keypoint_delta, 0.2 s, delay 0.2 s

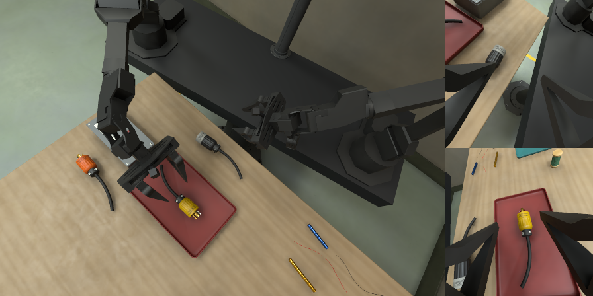R -62 537 108, 57 67 -49, -65 -1 -76, 60. L 109 531 302, -63 70 34, 40 -8 91, 66. Camera 1519, 9 92 37, 99 -10 0

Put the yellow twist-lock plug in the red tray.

done
